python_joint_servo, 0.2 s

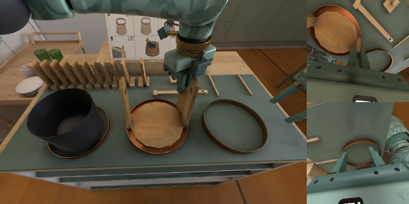R joints 54 91 -33 115 144 -105 147, 408 -395 103, 0 33 -94, -100 0 0, 60. L joints 128 -4 -101 82 144 -95 136, 464 -98 145, 1 -4 -100, 44 -90 4, 9. Torso joints 207. Base. Camera 202 -3 413, 62 -2 -78, -3 -100 0
right.servo_j([0.937, 1.593, -0.578, 1.999, 2.522, -1.840, 2.571])
right.gripper.move(0.060)
left.servo_j([2.232, -0.074, -1.761, 1.424, 2.511, -1.663, 2.381])
left.gripper.move(0.009)
torso.move(0.207)
base.move(0.000, 0.000, 0.000)

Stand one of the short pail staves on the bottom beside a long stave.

left.servo_j([2.215, -0.075, -1.770, 1.430, 2.487, -1.645, 2.380])
left.gripper.move(0.000)
